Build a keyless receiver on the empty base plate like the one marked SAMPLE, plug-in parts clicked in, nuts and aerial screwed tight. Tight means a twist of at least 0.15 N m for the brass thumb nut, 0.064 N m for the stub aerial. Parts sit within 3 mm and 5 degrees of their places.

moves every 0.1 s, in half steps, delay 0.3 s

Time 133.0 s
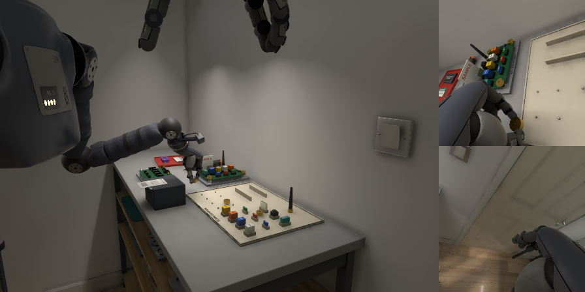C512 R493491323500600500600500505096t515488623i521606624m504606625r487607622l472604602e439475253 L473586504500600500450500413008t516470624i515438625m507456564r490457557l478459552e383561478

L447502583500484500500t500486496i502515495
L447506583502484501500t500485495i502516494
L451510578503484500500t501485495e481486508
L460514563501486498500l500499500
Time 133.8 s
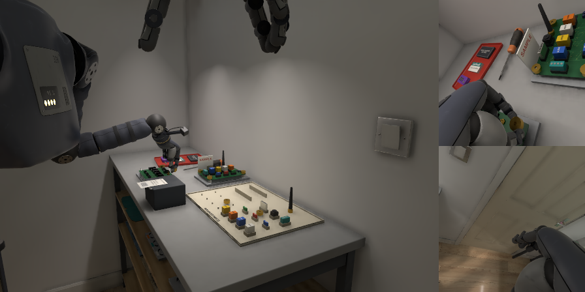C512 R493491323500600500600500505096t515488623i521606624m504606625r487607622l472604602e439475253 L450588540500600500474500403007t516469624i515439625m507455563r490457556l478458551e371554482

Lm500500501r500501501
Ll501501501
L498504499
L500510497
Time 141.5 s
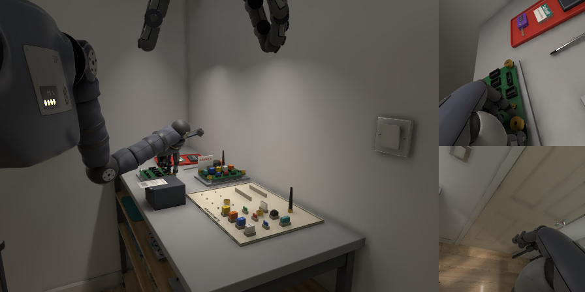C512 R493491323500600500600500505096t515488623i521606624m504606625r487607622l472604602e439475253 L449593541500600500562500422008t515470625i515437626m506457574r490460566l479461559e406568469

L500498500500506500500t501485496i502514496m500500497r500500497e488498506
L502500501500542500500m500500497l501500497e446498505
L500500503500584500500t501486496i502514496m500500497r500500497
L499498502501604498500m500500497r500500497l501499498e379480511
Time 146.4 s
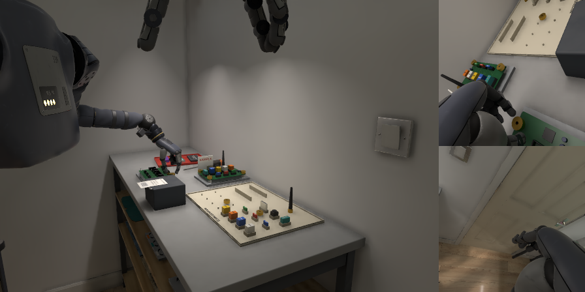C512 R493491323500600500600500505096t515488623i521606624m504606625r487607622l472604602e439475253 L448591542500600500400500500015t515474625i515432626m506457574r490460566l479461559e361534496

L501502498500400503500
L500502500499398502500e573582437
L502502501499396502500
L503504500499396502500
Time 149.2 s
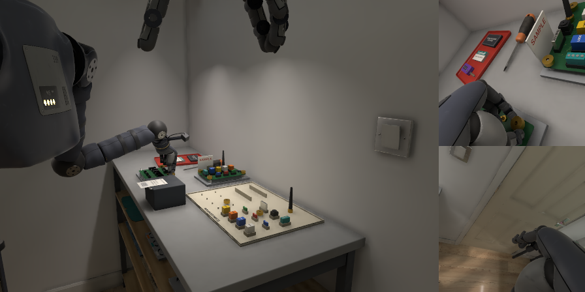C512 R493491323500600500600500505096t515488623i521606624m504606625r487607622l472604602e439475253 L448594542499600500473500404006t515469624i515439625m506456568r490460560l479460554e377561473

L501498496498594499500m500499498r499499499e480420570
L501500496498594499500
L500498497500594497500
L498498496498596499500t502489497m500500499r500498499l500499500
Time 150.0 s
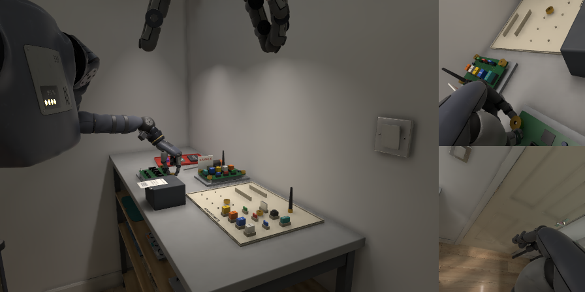C512 R493491323500600500600500505096t515488623i521606624m504606625r487607622l472604602e439475253 L449594542500600501405500530007t514468624i515437626m507455563r490457556l478458551e370531504

L495498496499612502500t504487496i502514495
L494498498499612502500
L494498498499610502500
L493498500502610501500
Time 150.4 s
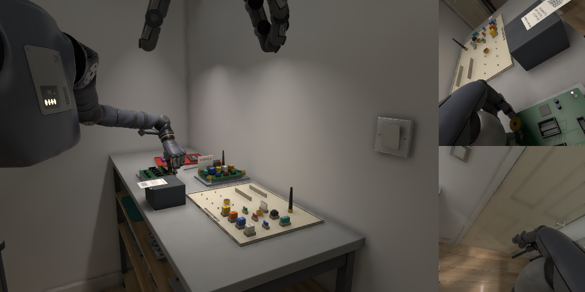C512 R493491323500600500600500505096t515488623i521606624m504606625r487607622l472604602e439475253 L450594542501600500458500591007t513469624i515439625m507455562r490457556l478458551e390525515

L494498501502610501500
L493498502500600503500e536478509
L493498502500558503500
L495498504500518503500
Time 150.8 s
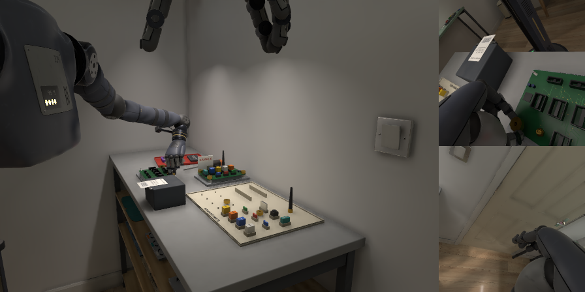C512 R493491323500600500600500505096t515488623i521606624m504606625r487607622l472604602e439475253 L450594541501600500529499596007t514470624i515439625m507455562r490457556l478458551e402523517

hold
L495498504500500500500
hold
hold
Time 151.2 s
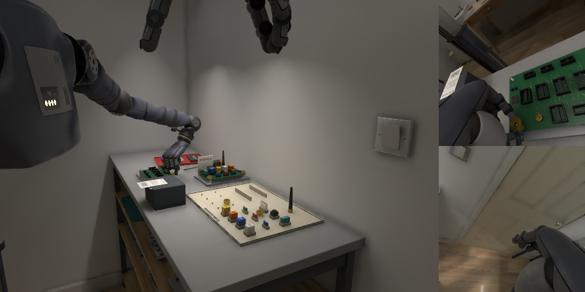C512 R493491323500600500600500505096t515488623i521606624m504606625r487607622l472604602e439475253 L449594541500600500569500572008t514470624i515439625m507455562r490457556l478458551e407520519

Lt503490498i501509498
L496494502502496501500t501497499i500503499e499488504
L496486502500484503500t500501500i500499500e501478508
L496482502502466501500t500502500i500498500
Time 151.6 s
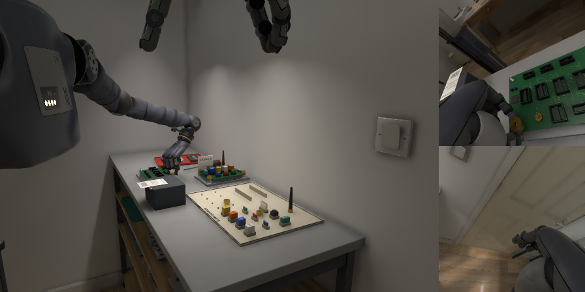C512 R493491323500600500600500505096t515488623i521606624m504606625r487607622l472604602e439475253 L449594541501600500570500572008t513470624i515439625m507455562r490457556l478458551e407520519

L497486500502438501500t501502500i500497500
L498494499500416500500t501504500i500495500m500500501
L500498500500408500500t501503500m500500502r500501502l500500503
L502500501500408500500t501501500i500497500m500501507r500502506l501502505e443490499
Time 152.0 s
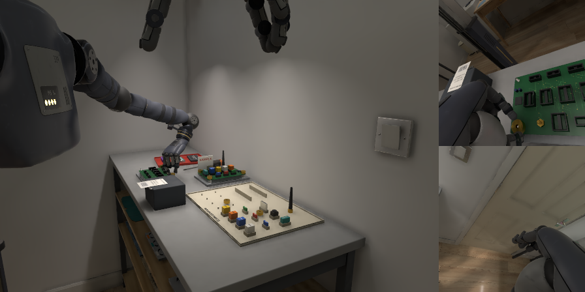C512 R493491323500600500600500505096t515488623i521606624m504606625r487607622l472604602e439475253 L448591541499600501549500587011t513473624i515437625m507455562r490457556l478458551e405516520

L503500500501408498500i500498500m500500507r500502504l501503506
L501500498501406498500r500502506l500501503
L500500500500404500500m500499503r500501505l500500502
L499500502500402500500l500500502
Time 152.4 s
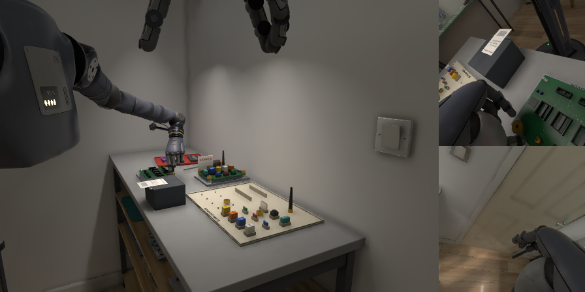C512 R493491323500600500600500505096t515488623i521606624m504606625r487607622l472604602e439475253 L449591541499600501480499598016t514475624i515432625m507456568r490459560l479460556e393514520

L499498502501400498500t501500500m500500502e405532453
L499498502501398498500r500500501e410548440
L499500502501398498500m500500502l501500501e423560429
L500500500501400498500e444574422
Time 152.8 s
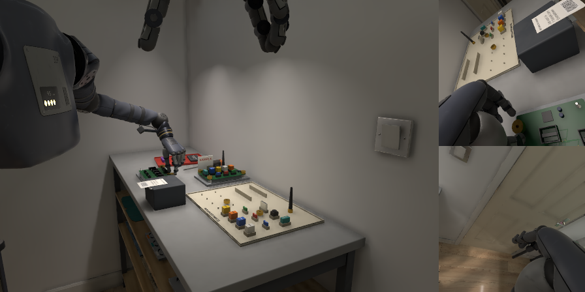C512 R493491323500600500600500505096t515488623i521606624m504606625r487607622l472604602e439475253 L449591541499600500419499559016t514475624i515432625m507455571r490460565l478460558e373519513

L503500500501404498500m500501501l500501501e468590413
L503500500500406500500m500501501e486582422
L503502500500404500500
L503502500500402500500e522574434
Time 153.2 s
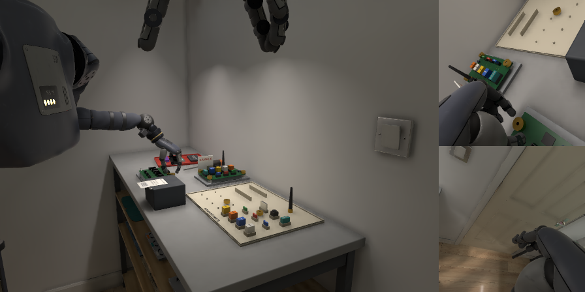C512 R493491323500600500600500505096t515488623i521606624m504606625r487607622l472604602e439475253 L449591542500600501401500487016t515475624i515432625m507456573r490460566l479461559e361535495

L500502500500400500500l501500500
L500502500499398502500
L501502498499396502500
L503502500500396503500
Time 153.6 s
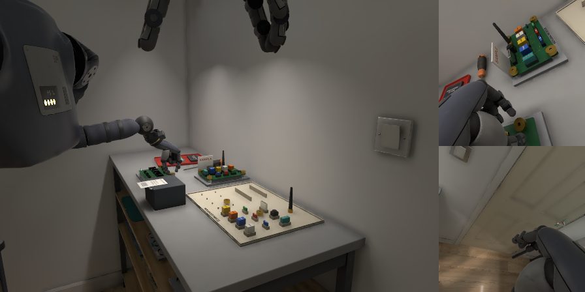C512 R493491323500600500600500505096t515488623i521606624m504606625r487607622l472604602e439475253 L449591542500600500429500430016t515475624i515432625m507456574r490460566l478461560e362546484

L503502500500398503500
L502502497499398502500
L501504496499404502500e612518494
L502512497498428503500
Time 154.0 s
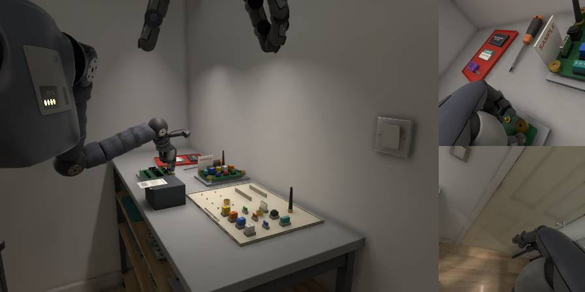C512 R493491323500600500600500505096t515488623i521606624m504606625r487607622l472604602e439475253 L448591542501600501509501400016t515475624i515432625m507456574r490460566l479461560e386565472

L501518498498456503500
L501512498499480502500
hold
hold
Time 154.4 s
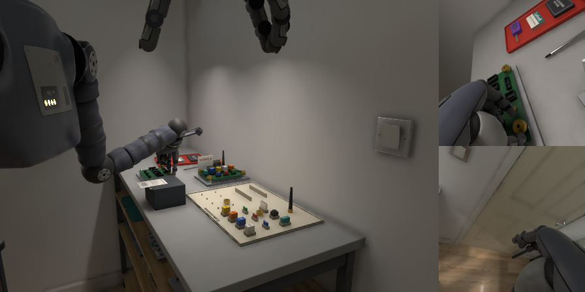C512 R493491323500600500600500505096t515488623i521606624m504606625r487607622l472604602e439475253 L448593542500600500560500420016t515475624i515432625m507456574r490460566l479461560e404567470

Lt500495500i500504500
Lt500488500i501511500
Lt500495499i500504499l500500499
Lt501492498i501506498m500500498r500500498l500500498
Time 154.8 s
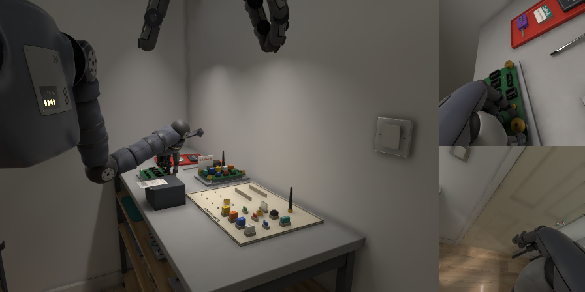C512 R493491323500600500600500505096t515488623i521606624m504606625r487607622l472604602e439475253 L448593542500600500562500422016t515475624i515432625m507456574r490460566l479461560e405567470

Lt501489496i501509496m500500497r500500497l501500497
L499500502500498500500m500500497r500500497
L499500502500510500500t501487496i501510497m500500497r500500497l501499497
L499500502500550500500m500500497r500500497
L499500502500590500500m500500497r500500497l500500498e396488509
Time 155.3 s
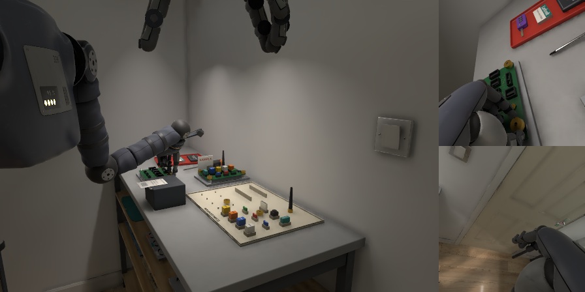C512 R493491323500600500600500505096t515488623i521606624m504606625r487607622l472604602e439475253 L449593542500600500562500421008t515470624i516438625m507456572r490460564l479461558e405567470

L499500502500606500500m500500497r500500497l500500498
L499500502500610500500
L500500500500612500500m500500497r500499497l500499498e381444538
L500500500498610499500
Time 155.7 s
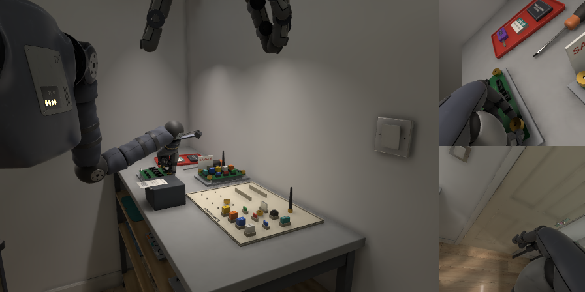C512 R493491322500600500600500505096t515488623i521606624m504606625r487607622l472604602e439475253 L449594542499600500521500402007t516469624i516439624m507456568r490460560l479461555e387565472

L500498500498608499500t499489497m500500497l500499498
L501498498500606497500
L500500497500598497500m500499498r499499499l500499499
L498500499498592499500e487422568
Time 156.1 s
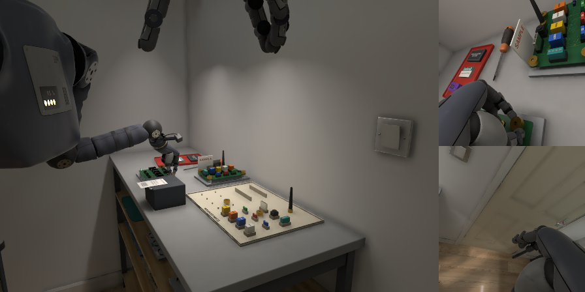C512 R493491323500600500600500505096t515488623i521606624m504606625r487607622l472604602e439475253 L449594542498600500451499413007t516469624i515438625m507456565r491459557l479460552e369555478

L498500499498590499500
L500498497498590499500t498491497i502512496r500498499
L500498497498592499500
L500500497498600499500
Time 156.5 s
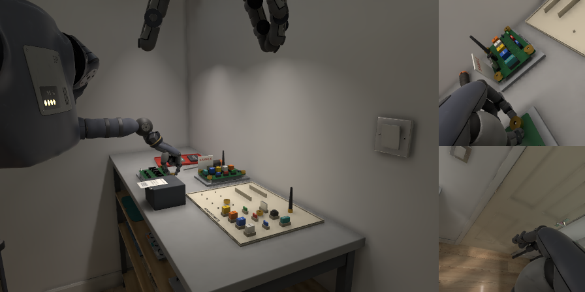C512 R493491323500600500600500505096t515488623i521606624m504606625r487607622l472604602e439475253 L449594542499600501405499470007t516468624i515437625m507455563r490459556l478459551e360536494

L500500497500608500500t500494499i501508498
L500500497500610500500t501497500i501504500m499500501r500500501
L501500498500610500500m499500502r500501502l500500501
L500500500500610500500t501495499i501504499
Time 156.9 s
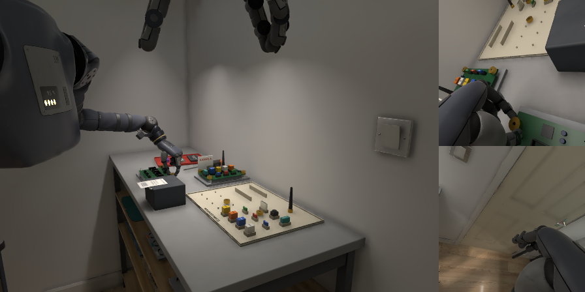C512 R493491323500600500600500505096t515488623i521606624m504606625r487607622l472604602e439475253 L449594541500600500408500540007t514468624i515438624m507455563r490457556l478458551e369530505

L498498499499608502500t500492498i501505498
L497498500500608503500t499491497i500506498r500500499
L498498499500610500500t499489497i500507498m500500499r500499499
L500498500500610500500i501509498l500500499
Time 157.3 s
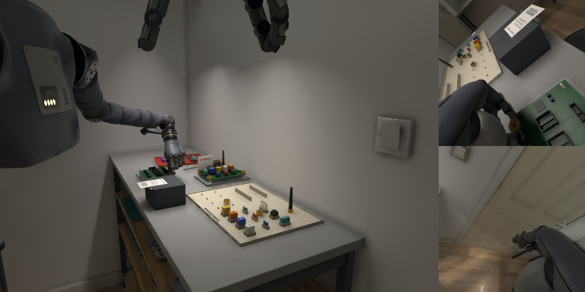C512 R493491323500600500600500505096t515488623i521606624m504606625r487607622l472604602e439475253 L449594541500600500468500595008t515470625i516438625m506455564r490458557l478458552e390525515

L500498497500600500500t500488497i502510497e537480508
L500498497502560501500
L500500497t500486496i502511496
L500500497500502500500i501510497r500500499
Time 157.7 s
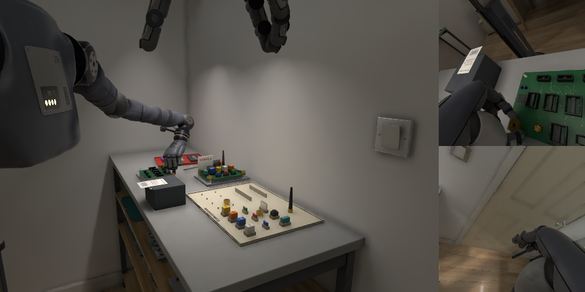C512 R493491323500600500600500505096t515488623i521606624m504606625r487607622l472604602e439475253 L449594542500600500556500583008t515470624i515439625m506455563r490457557l478458551e406520519

hold
Lt500490497i501507498
L500498497t500497499i501502499r500500501
L500496497498496499500t500501500i500499500
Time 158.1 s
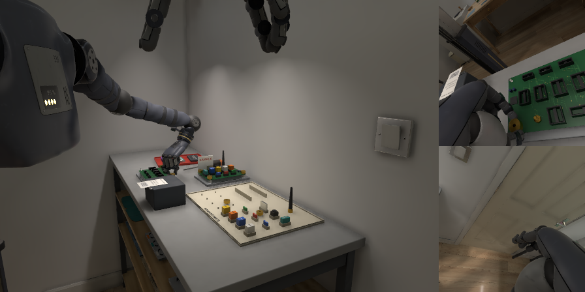C512 R493491323500600500600500505096t515488623i521606624m504606625r487607622l472604602e439475253 L448594542500600500569500572008t515470624i516439625m506455563r490457556l478459551e407520519

L500488497498484499500t500502500i500498500
L498484499500464500500t500503500i500496500
L500490500500434500500
L500498500500408500500t500502500i499497500m500501503r500501502l500501501
L500500500500400500500i499497501m500501507r500502504l501502505
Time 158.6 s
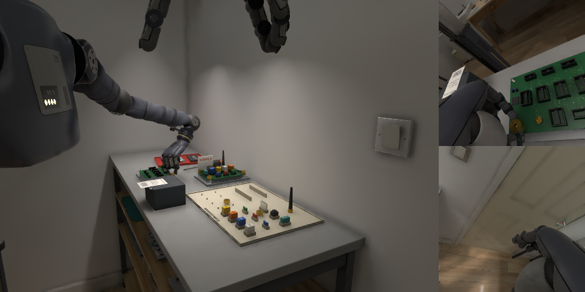C512 R493491323500600500600500505096t515488623i521606624m504606625r487607622l472604602e439475253 L449592541500600500562500578011t515472625i516438625m506455563r490457557l478459551e405519519

L502500501500398500500m500502507r500500504l500501504
L501500498500398500500m500500504r500500504l501501503e419498491
L501500498500398500500m500500502r500500503l500500502
L500500500500398500500m500500502
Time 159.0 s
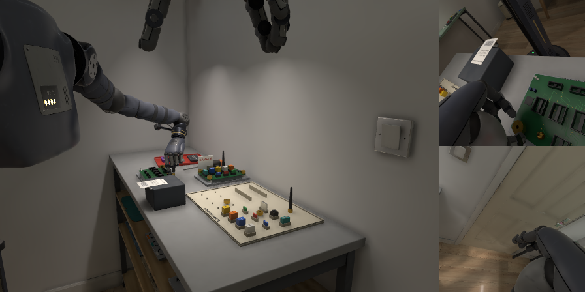C512 R493491323500600500600500505096t515488623i521606624m504606625r487607622l472604602e439475253 L449591541500600500499500600015t515474624i515433625m506457568r490459560l478460554e395518519

L499500502500398500500m500500502r499500502l500500502e405518460
L499498502500398500500i500500499m500500502
L499498502502398501500m500500502r500500502l501500502e419536441
L500500500501400498500m500499502r500501501e435568423
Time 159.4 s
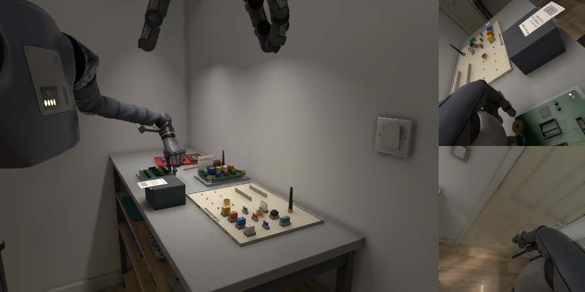C512 R493491323500600500600500505096t515488623i521606624m504606625r487607622l472604602e439475253 L449591541500600499429500570015t515475624i515432626m506457571r490458563l478460556e375521513

L503500500501402498500e459592411
L503500500500404500500i500500501r500501501l500500501e486598409
L503502500500406500500e502584421
L501502498500404500500
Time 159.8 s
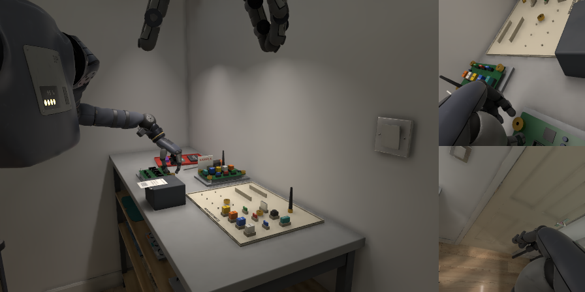C512 R493491323500600500600500505096t515488623i521606624m504606625r487607622l472604602e439475253 L448591542500600500400500501015t515475624i515432625m506457574r490459565l479460559e361533497

L501502498500400503500e542580434
L503502500500398503500
L503502500499398502500
L501502498499398502500
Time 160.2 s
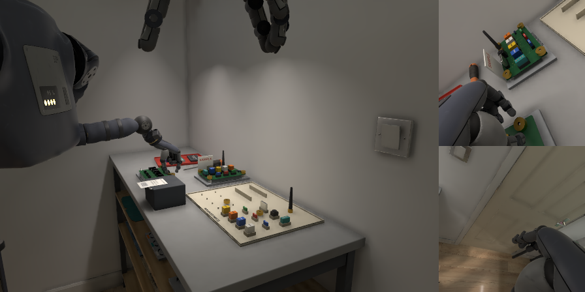C512 R493491323500600500600500505096t515488623i521606624m504606625r487607622l472604602e439475253 L449591542501600499419500441016t515475624i515432626m506456574r490460566l478461559e362546485

L501502498500396503500
L502502497500396503500
L504502498498400503500e618518494
L504508498498420503500
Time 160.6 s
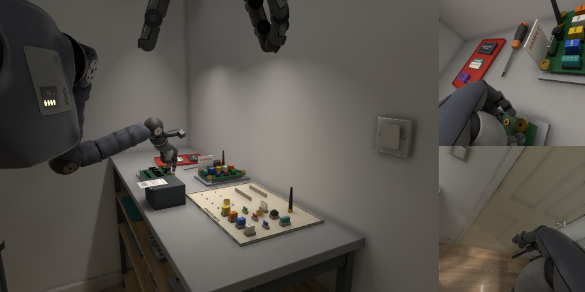C512 R493491323500600500600500505096t515488623i521606624m504606625r487607622l472604602e439475253 L448591542501600500493500400016t515475624i515432626m506456574r490460566l478461559e385565471

L502516497499448504500
L502516497499474502500
L501506498499490502500
hold
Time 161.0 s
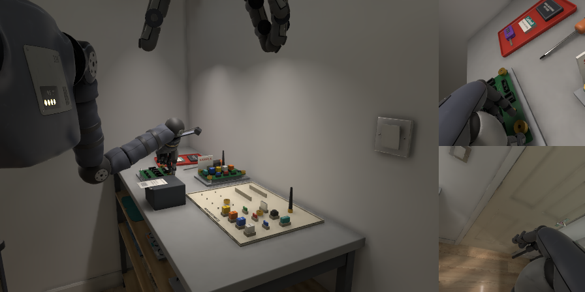C512 R493491323500600500600500505096t515488623i521606624m504606625r487607622l472604602e439475253 L448592542501600500556500417016t515475624i515432626m506456574r490460566l478461559e405568469

Lt500497500i499504500
L500500500500502500500t500489500i500511500
Lt500495499i500505499
Lt501492498i501508497m500500498r500500498l501500498
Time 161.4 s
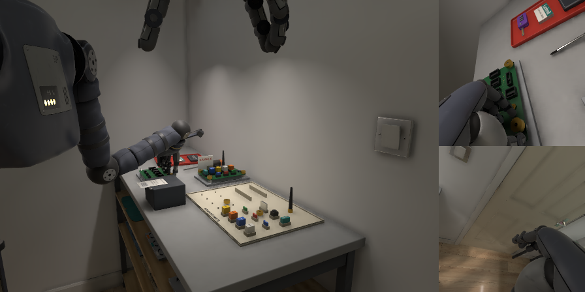C512 R493491323500600500600500505096t515488623i521606624m504606625r487607622l472604602e439475253 L448594542500600500563500422015t515475624i515432626m506456574r490460566l478461559e407568469

L499500502500502500500t502488496i502509496m500500497r500500497
L500500503500536500500m500500497l501500497
L500498503500582500500t501488497m500500497r500500497e405494506
L499498502500606500500t501487496i501510497m500500497r500500497l500500498
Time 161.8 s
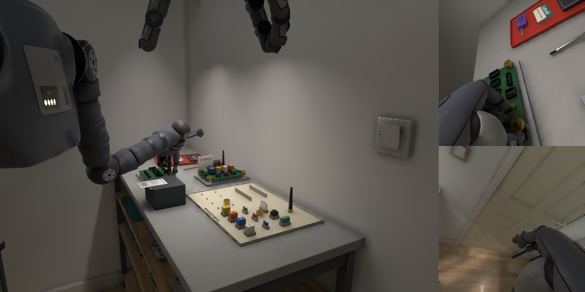C512 R493491323500600500600500505096t515488623i521606624m504606625r487607622l472604602e439475253 L449594542500600500562500421008t515471624i515439625m506456573r490460565l479461558e406568469

L499498502500610497500m500500497l500500498
L502498501500610497500m500500497r500500497l500500498e379450534
L503498500501612498500t501488497m500500497l500499498
L503498500501610498500
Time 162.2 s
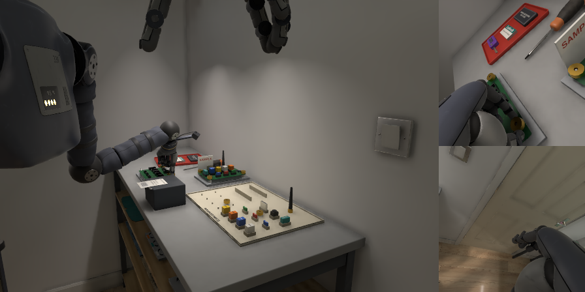C512 R493491323500600500600500505096t515488623i521606624m504606625r487607622l472604602e439475253 L448594542499600500506500400007t515470624i516439625m506456569r490460561l479460556e384564471

L501498498498606499500m500500497r500499497l500499498
L501498498498602499500
L500498497500596497500e478422569
L500498497498592499500t500490497i502513496m500499498r500499499l500499499
